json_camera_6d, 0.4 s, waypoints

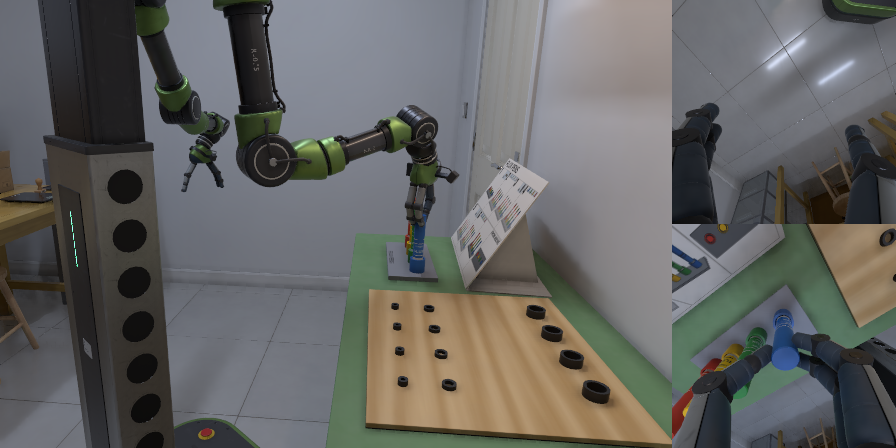R 206 -12 1152, -5 97 25, -57 18 -80, 16, tips 0 -18 144, 12 16 146, -12 15 146. L -498 -143 1768, -2 97 26, -70 17 -69, 126, tips 0 75 145, 12 -74 147, -12 -74 147. Base. Camera 433, 2 -97 -26
{"right": {"position": [0.206, -0.012, 1.152], "rotation": [0.817, 0.182, -0.546, -0.574, 0.183, -0.798], "gripper": 0.016, "thumb": [0.000, -0.018, 0.144], "index": [0.012, 0.016, 0.146], "middle": [-0.012, 0.015, 0.146]}, "left": {"position": [-0.498, -0.143, 1.768], "rotation": [0.710, 0.198, -0.676, -0.704, 0.168, -0.690], "gripper": 0.126, "thumb": [0.000, 0.075, 0.145], "index": [0.012, -0.074, 0.147], "middle": [-0.012, -0.074, 0.147]}, "base": [0.000, 0.000, 0.000]}

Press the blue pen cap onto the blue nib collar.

{"right": {"position": [0.206, -0.016, 1.151], "rotation": [0.817, 0.182, -0.546, -0.574, 0.183, -0.798], "gripper": 0.002, "thumb": [0.000, -0.004, 0.140], "index": [0.012, 0.004, 0.142], "middle": [-0.012, 0.002, 0.141]}, "left": {"position": [-0.498, -0.143, 1.768], "rotation": [0.710, 0.199, -0.675, -0.704, 0.169, -0.690], "gripper": 0.126, "thumb": [0.000, 0.075, 0.145], "index": [0.012, -0.074, 0.147], "middle": [-0.012, -0.074, 0.147]}, "base": [0.000, 0.000, 0.000]}
